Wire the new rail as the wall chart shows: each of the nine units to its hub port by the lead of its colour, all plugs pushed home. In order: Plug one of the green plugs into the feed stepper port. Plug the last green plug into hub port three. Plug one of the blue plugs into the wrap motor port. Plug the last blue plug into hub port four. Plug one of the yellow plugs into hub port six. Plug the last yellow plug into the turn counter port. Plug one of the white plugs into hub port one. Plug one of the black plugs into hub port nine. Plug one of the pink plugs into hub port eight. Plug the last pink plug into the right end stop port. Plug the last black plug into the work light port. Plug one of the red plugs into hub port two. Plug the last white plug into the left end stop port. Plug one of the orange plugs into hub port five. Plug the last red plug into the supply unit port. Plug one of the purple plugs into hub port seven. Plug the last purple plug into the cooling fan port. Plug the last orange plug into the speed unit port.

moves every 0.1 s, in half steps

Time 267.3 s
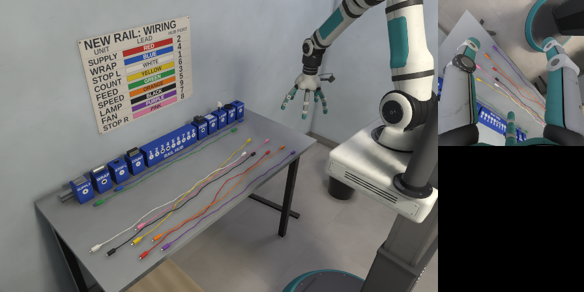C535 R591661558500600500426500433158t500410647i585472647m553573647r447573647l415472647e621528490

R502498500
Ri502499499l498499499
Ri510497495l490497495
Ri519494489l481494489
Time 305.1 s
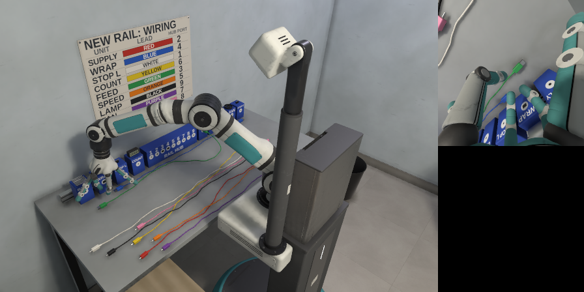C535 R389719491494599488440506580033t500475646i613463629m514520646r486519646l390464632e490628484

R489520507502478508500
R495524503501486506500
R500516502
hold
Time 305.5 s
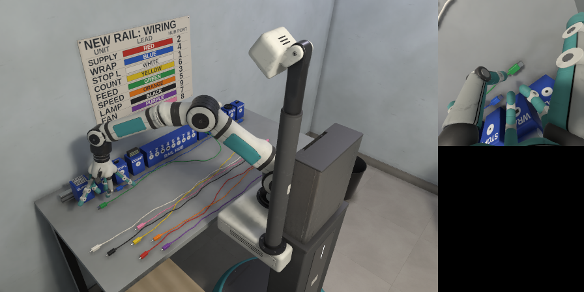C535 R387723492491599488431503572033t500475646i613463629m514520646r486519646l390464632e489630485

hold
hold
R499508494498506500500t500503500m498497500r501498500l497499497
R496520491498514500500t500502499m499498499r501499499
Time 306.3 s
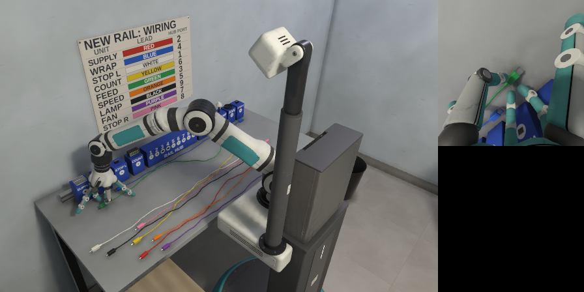C535 R385733490489599488439503580026t500479646i612463630m512517646r488517646l390464632e486633484

R502518500t500499501i501500499m500500501r500501501l497499497
R504510499t500499500i501500499m501500500r500500501l497499497
R502502500t500502499i499500501m499498499r501498499l498499498
R502500500t500501501i502500498m499499501r500499501l496499496
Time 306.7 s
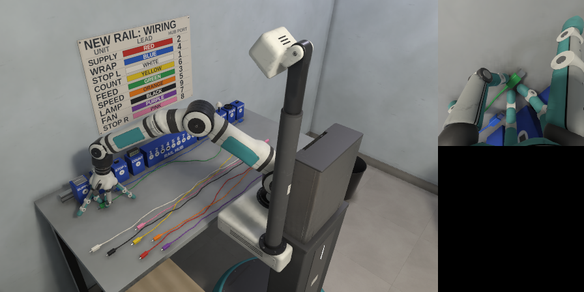C535 R385736490489599489440502580022t500481645i610464632m511515645r489516645l391464633e485634484

R502502500t500502502i503499497m498498501r502497501
Rt500502501m498498501
Rt500504500m497496500r502497501
Rt500505500m497496500r502497501
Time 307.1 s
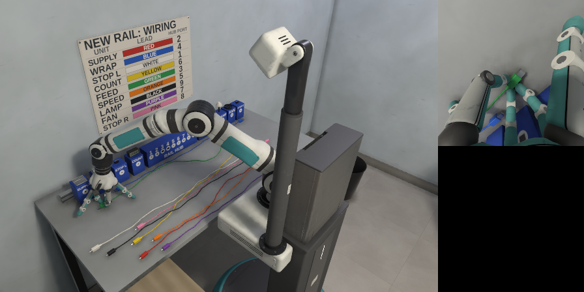C535 R385736490489599489440502580017t500483646i610464632m510513647r491513646l391465633e485634484

R504502499t500504500m497496500r502497500
Rt500501500m499499500r499500500
R504496499t500504497i502499498m498497497r501498498l497499497
R504488499t500507495i499500501m496494495r503495496l500499500
R502472500t500510494i495502504m495492494r505493495l503501503
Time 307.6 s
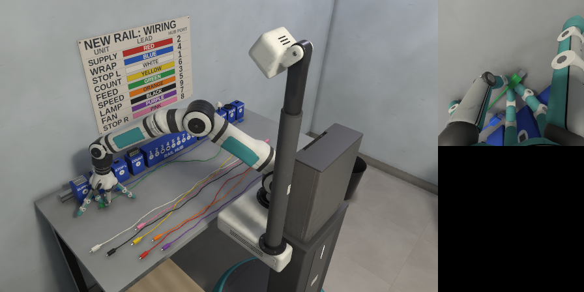C535 R385736490489599489440502580013t500485646i610464632m508512647r492512646l391465633e486634484

R502460500t500509495i493502506m495493496r505494496l506502504
R504458499t500505497i493502505m497495497r503496498l506502505
R502460501i494502505l506502505
R502474501i495502504r502496498l506502504
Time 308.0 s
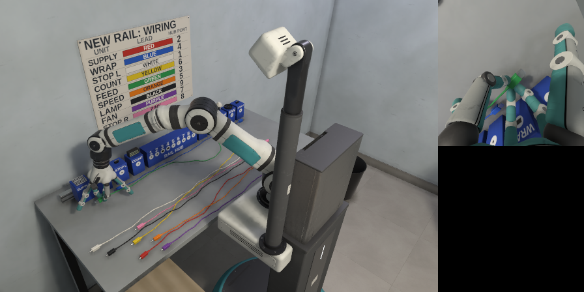C535 R385727490489599489440502580012t500486646i602467638m508511646r492511646l397466638e488631484

Ri495502504l504501503
R502498500t500506497i498501501m497496498l502501502
Rl503501502
Rl501500500
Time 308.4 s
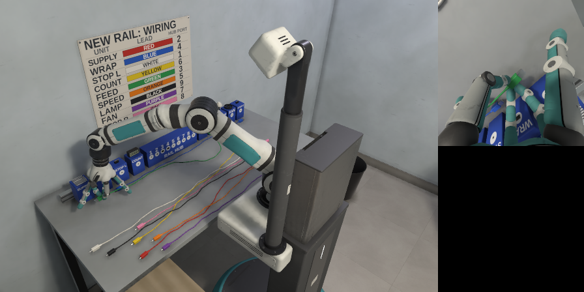C535 R385726490489599489440502580012t500486646i598468642m508512646r492511646l401468641e488631484

R504494501
R510478506500504500500m497495497l501500500
R520462514500512500500l504501502
R535452526502522501500
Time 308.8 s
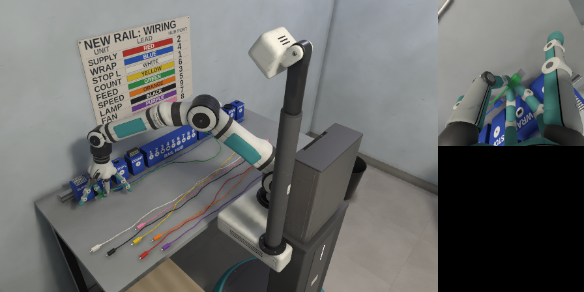C535 R387722491488599489443502582012t500486646i595469643m508512646r492511646l404468642e490628484

R549452540504532501500m498495497l505502503
R563456555507542502500
R573462562507550502500
R580470567505556505500t500507497m497494497r504495498
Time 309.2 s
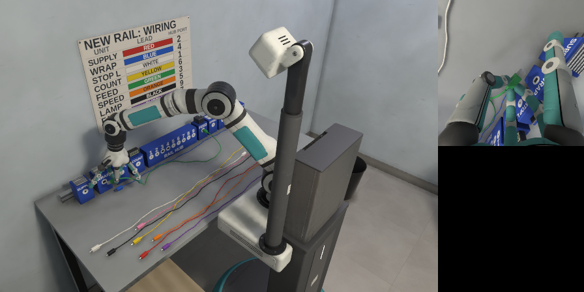C535 R397714501485599496466498594012t500486646i595469643m508511646r492511646l408470644e504616485

R583478570506558507500t500508496m496493496r504495497
R585486572504558509500t500509495r504494496
R584492572505558511500m495493496r504494496
R584500572503558512500
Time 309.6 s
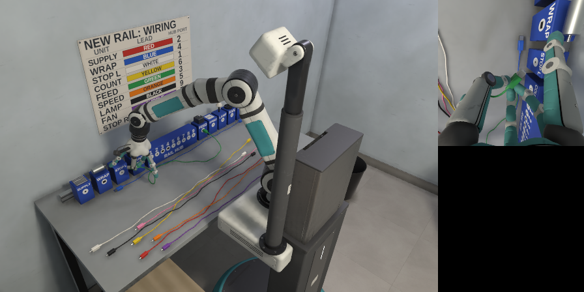C535 R417710519478597509516495599011t500486646i595469643m508511646r492511646l409470645e520607486

R582506573503556514500
R580512575502556516500
R578518574500556516500
R573524573500552516500
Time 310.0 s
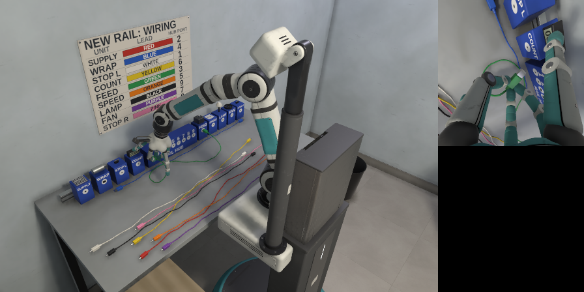C535 R434713536473594520556499583011t500486646i595469643m508511646r492511646l409470645e531603486

R566528568502546516500
R552530561502540516500
R538530553499532513500
R523528542500522508500
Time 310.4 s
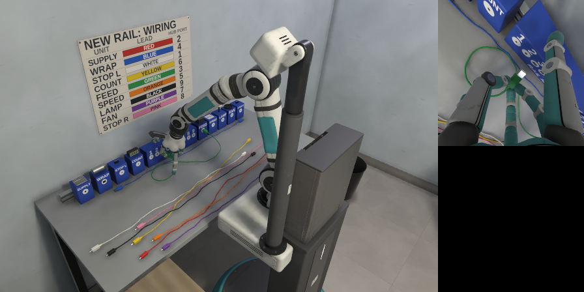C535 R445720550469591528579508561011t500486646i595469643m508511646r492511646l409470645e534602488

R510524533501512506500
R502512518t500507496m496494496r503495497
R501502506500502500500t500506497m497495497r503496498
hold
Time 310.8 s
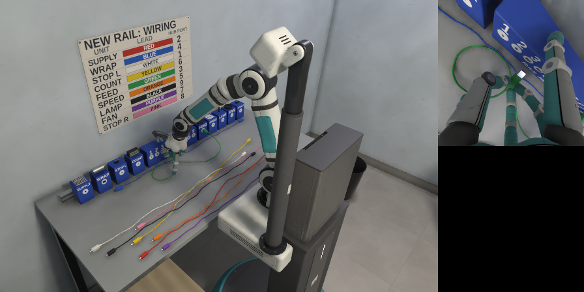C535 R446723554469590530582509557011t500486646i595469643m508511646r492511646l409470645e532603491

hold
R496500507t500505498m497496498r502497498
R491502513t500504498i506498496m498497498r502498498l499500499
R491504513t500503499i508497495r501498499l497499498
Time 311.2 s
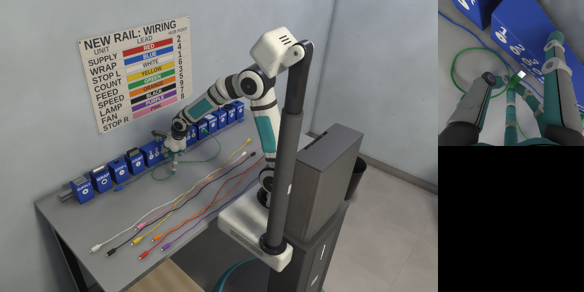C535 R445724556469590530582509557012t500486646i595469643m508512647r492511646l409470645e531604492

R494506510i509497494m499497499r501499499l494498496
R498510507i508497494l493498496
R499512504l494498496
R500508502i503499497l495498497
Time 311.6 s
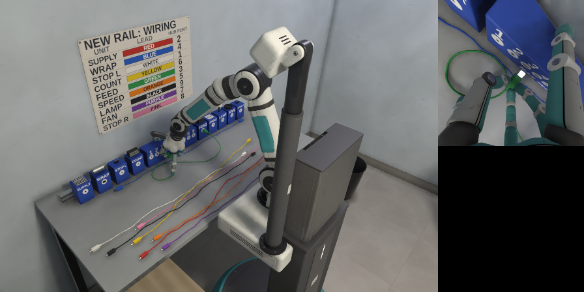C535 R444726557469590530582509557013t500485647i603466638m508512647r492511646l403469641e528605494

R502502500l496499498
Ri503499497l497499498
Rt500502499i505499496l498499498
Rl498499498
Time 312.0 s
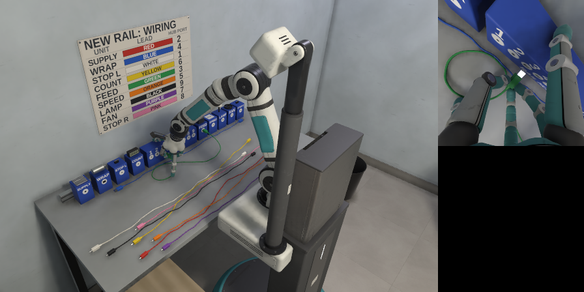C535 R443727557469590530582509557013t500485647i602467638m508512647r492511646l398467638e528605494

Rm499498499
Ri505498496l498500499
R502498500l498500499
hold
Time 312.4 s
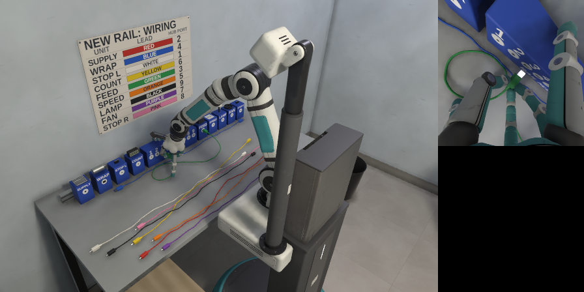C535 R443727557469590530582509557013t500485647i605466636m508512647r492511646l396466636e528605494

hold
R497500505500500502500
R494502510501502504500
R493500512
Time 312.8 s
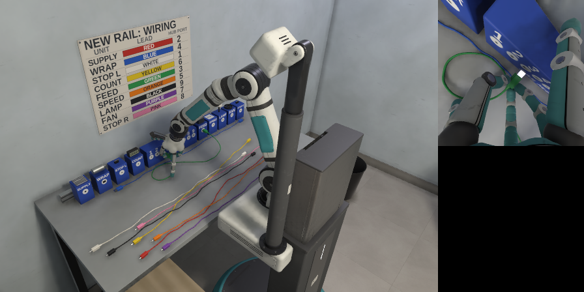C535 R442727558468590531582510556013t500485647i608465634m508512647r492511646l395466636e527606494

R492496510
R495492505500500498500
R499490502501500494500
R499488502500500492500
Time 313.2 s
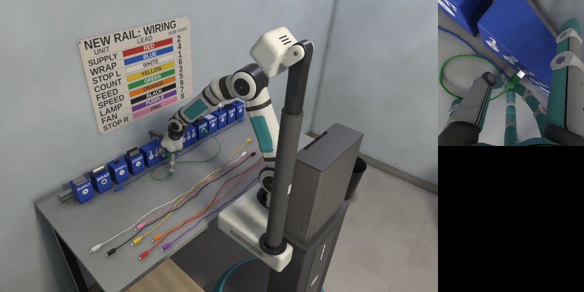C535 R441726559470590531582508556013t500485647i608465634m508512647r491512646l395466636e526606495

R499488502501500494500
R499488504501500494500
R499488504501500494500
hold
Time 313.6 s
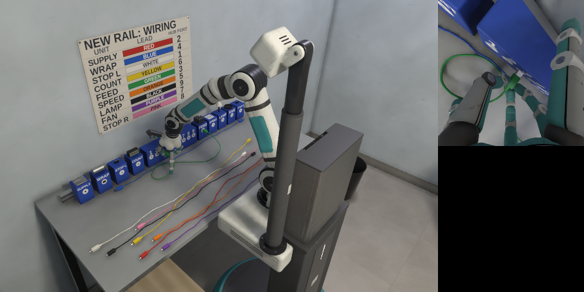C535 R441725560475592530583504556014t500485647i608465634m508512647r491512646l395466636e525607495

R500494502
R500496502500500500500
R500496502
hold
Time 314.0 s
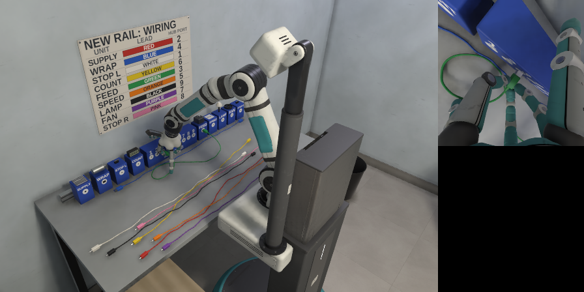C535 R441724560476592530583503556014t500485647i608465634m508512647r491512646l395466636e525607495

Rt500505497i501500499m498495497r503497498l499499499
R500496502500496502500t500514492i499500500m493488493r508490494l501500501
R501496504500490502500t500524484i498501502m488481486r514482487l504501503
R499496506t500529478i497501502m485477480r517478481l506502504
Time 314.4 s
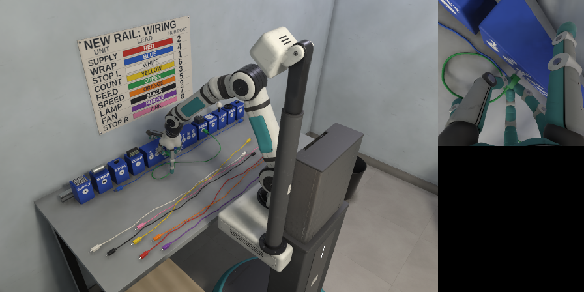C535 R441724560475592529581503559011t500487646i605466636m507511646r491510646l395466636e525607495

R496496507i497501502l506502504
R492496510i497501502l506502504
R491494513i499500501m486478481l507502504
R491496513l507502504
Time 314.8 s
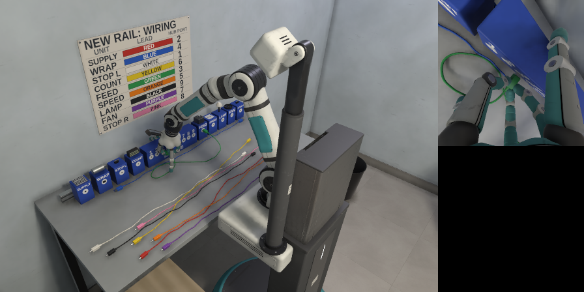C535 R440724561475593529580503560010t500487645i599468641m506511646r491510646l404469642e524607496

R489496513
R487496515l505502503
R486496518
R484496518
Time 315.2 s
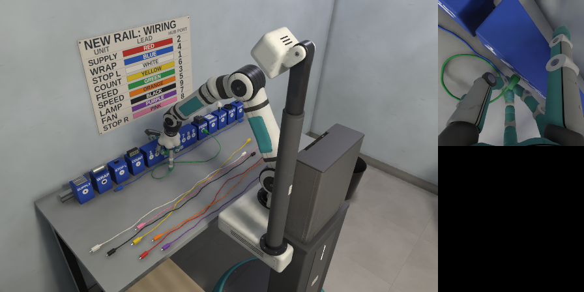C535 R439724561476593529580503560010t500487645i600467640m505511645r490510645l409471645e523608497

R482496521
hold
hold
Rt500527479i499500500m488478482r518480482
Rt500520486i503499498m492483488r514485488l495498497
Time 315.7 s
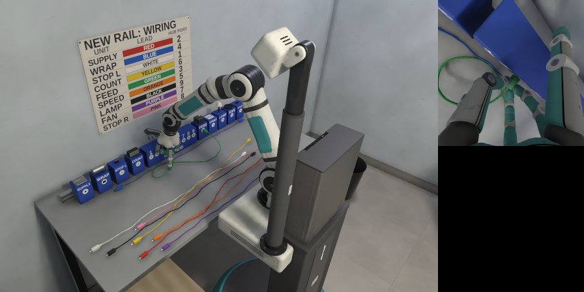C535 R439724562476593528580503560010t500487645i600467640m504511645r489510646l410471645e523608497

Rt500506495i509497493m500495496r506497496l484495490
R491496515t500495501i512496490m506503501r500505501l483494489
R493492512t500494501m507504501r500506501l486495490
R496488507i504499497m508504502r502505501l490496491
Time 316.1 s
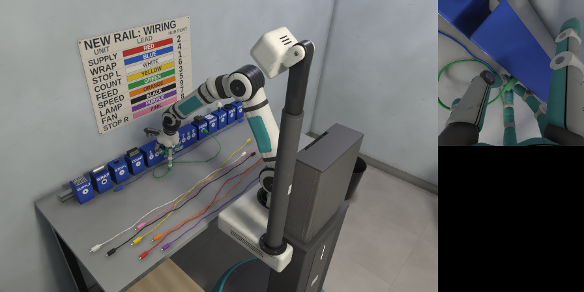C535 R438723563475592529580503560018t500483646i609464633m507513645r487515647l394465635e523608497

R504478499500500500500t500494501i504499496m507505502r501504500l493498494
R510466491t500498501m509505503r500502500
R515460478500496498500t500496500m511507502r498504500
R520462462499494494500t500497500m507505501r497503500
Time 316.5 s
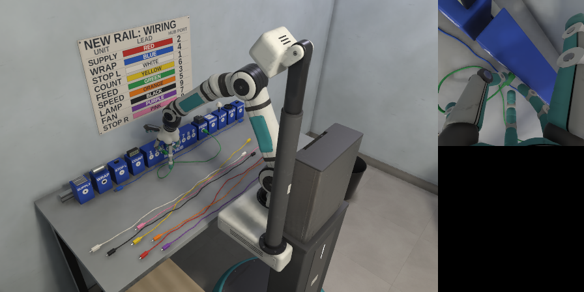C535 R439718561475593529580503560028t500478647i612464630m514518647r488518647l387463629e527606494

R519466442497490486500m501502500
R512472423493484479500
R501482405489476472500
R488492394483470465500m498499500
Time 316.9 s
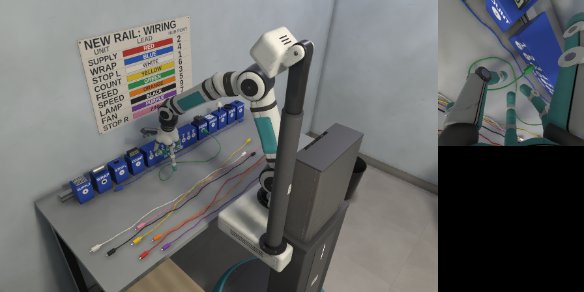C535 R442712547484596524573496568034t500476647i613463629m516520647r485520647l387463629e530604488

R469500398480466462500
R451510411478464462500
R440518430475466465500
R434524450476470471500
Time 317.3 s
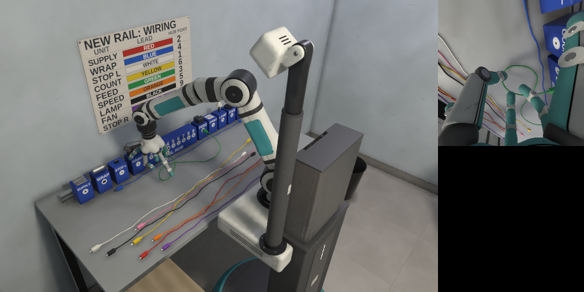C535 R434713526507599509551489585033t500475647i613463629m514520647r485520647l387463629e514610489

R437530470480476478500
R449534484484482483500
R464548494487490482500i498501502
R473560498493494479500i498501502
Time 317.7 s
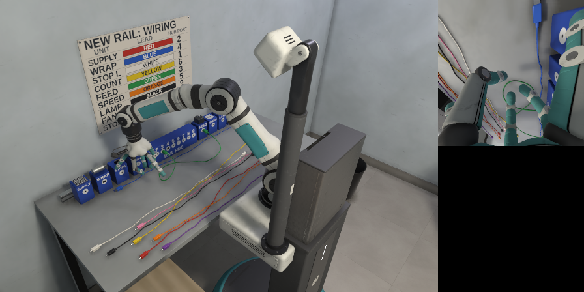C535 R423716519514599498534497594033t500475647i615462627m514520647r485520647l387463629e503618492

R480558501
R486552501i498503503
Ri498503504
Ri495505506
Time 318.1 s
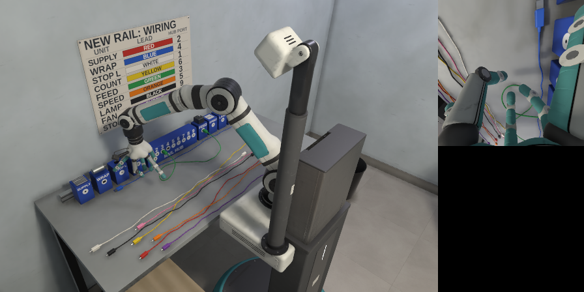C535 R421721518512599498532498595033t500475647i614459627m514520647r485520647l387463629e502619492

R489524505i497506505
R504516501498506476500i499505502
R508532500499506478500i501505500
R506548499499506480500i500506502
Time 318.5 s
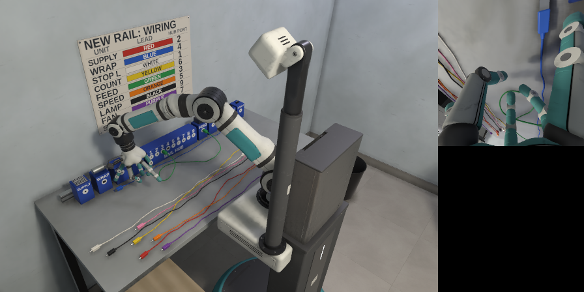C535 R419726518525597496532495595033t500475647i610461630m514520647r485520647l387463629e493627493

R506554499500506484500i502507501
R506548499502504489500
R508542500i501505500
R509546502i498506503
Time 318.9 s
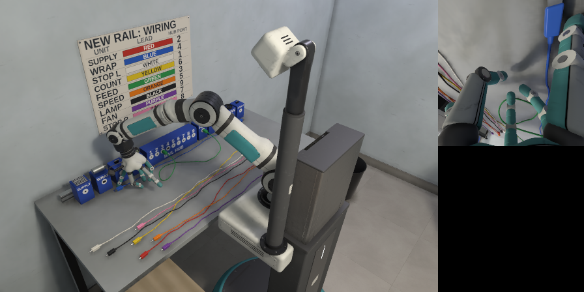C535 R420733518529596496533494594033t500475647i611463631m514520647r485520647l387463629e490630494

R507544502
R507540502
R510536498
R518532491i498506503
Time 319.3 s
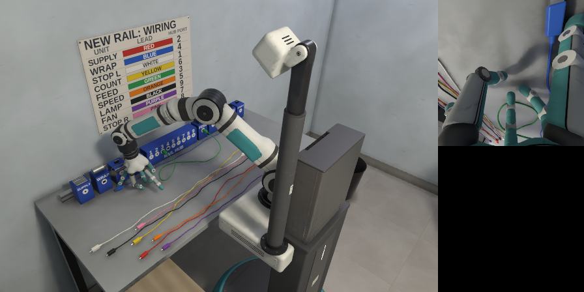C535 R421735517523597497533495594033t500475647i612464630m514520647r485520647l387463629e492628494

R525528484i498505503
R532524480497502472500i496503503
R536522481i495503504
R540518480i492503507m501501500
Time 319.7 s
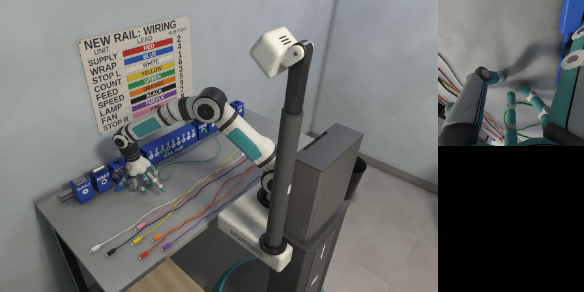C535 R424736514526597496535494594032t500476647i623468619m514519646r485520647l387463629e494626492

R546516478i490502510
R547514480i487501512
R544512485i486499513
R531502490i485498513
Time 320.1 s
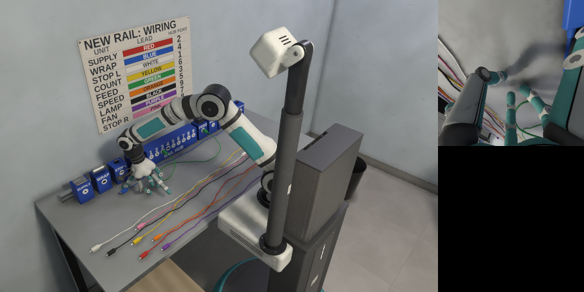C535 R431735511527596496535494594033t500476647i624467618m515520646r485520647l387463629e498622490

R514490497i482499515
R500476500494490485500i481500515
R492464500492480492500i483498511
R484462500487468499500i487496507
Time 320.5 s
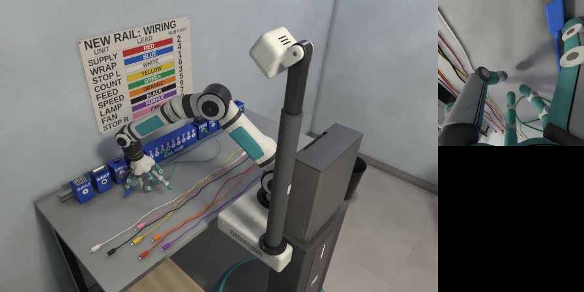C535 R431731511531595495530495595033t500476647i609466632m515520647r485520647l387463629e498622490

R475466500484460504500i500498500
R469474499482452509500i506501497
R465478500480444511500i508502496
R467484502481442513500
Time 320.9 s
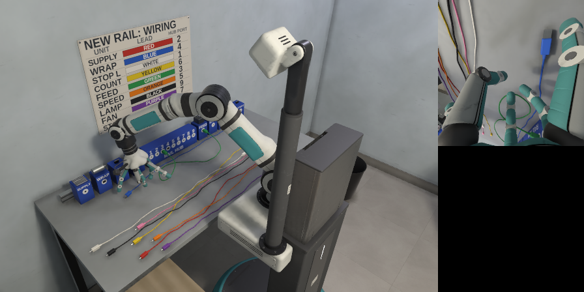C535 R423724510528596493491509599033t500476647i608464632m515520647r485520647l387463629e497623490

R467490500479442515500
R465492500481440517500i502500499
R465496500483440516500i502499499
R467500500483440516500i502499499
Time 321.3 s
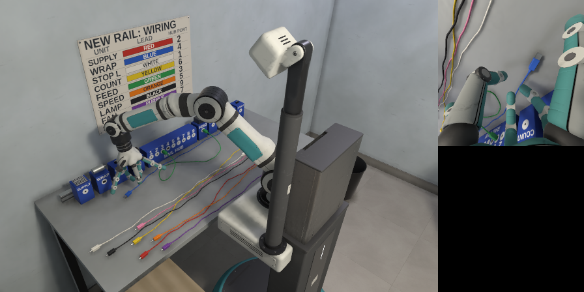C535 R415723510520597490447519582033t500476647i612464630m515520647r485520647l387463629e494625491

R469502501486440518500
R471504501488444517500
R473510500490448517500
R477516499491454515500
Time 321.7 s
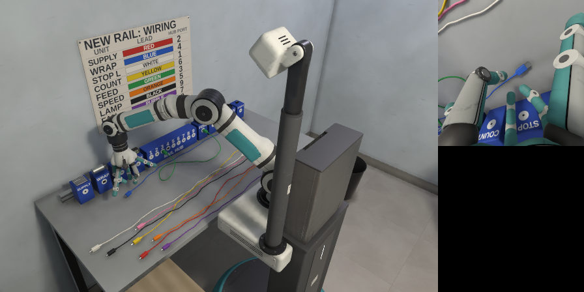C535 R408724510513598488415517550033t500476647i612463630m515520647r485520647l387463629e492628492

R484518500493464512500
R492524500496474509500
R498526500498484507500
R500516500499492502500
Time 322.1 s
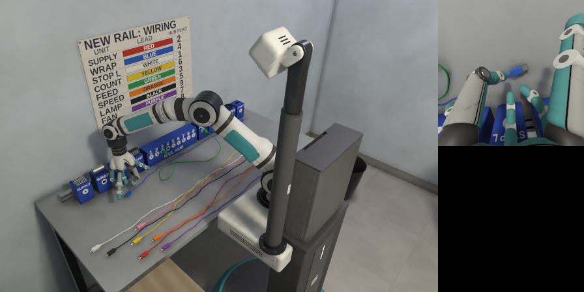C535 R405730510509599486405513530033t500476647i612464630m515520647r485519647l387463629e491630493

hold
Rr500501500
hold
R502498500500502502500t500502500m499499500r501499500
R503498497501506504500r501500500
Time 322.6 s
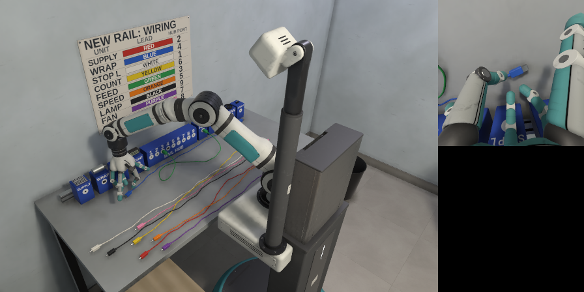C535 R405731510509599486405512529032t500476647i612464630m515520647r486519646l387463629e491630493

R504496493502510508500t500505498i499500500m498497499r502497499l501500501
R505498488500512510500t500508496i497501503m496494497r504494497l504501504
R507500486501514512500t500501500i501500499m499499500r501500500l500500499
R507506486501514512500r500501501l499500499
